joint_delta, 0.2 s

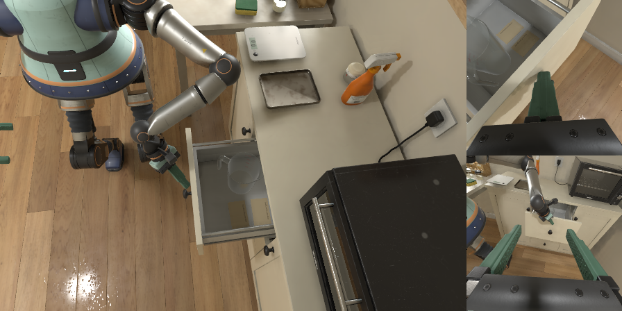R joints 45 34 -16 103 -68 87 -45, 418 -88 452, -7 94 -33, 99 10 6, 80. L joints 77 50 -105 114 -143 89 119, 465 300 171, 44 43 -79, 70 -71 1, 0. Torso joints 248. Camera 805 336 1104, -41 13 -90, 15 99 7

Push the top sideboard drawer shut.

R501500499500499500501500 L509565484495484463475500
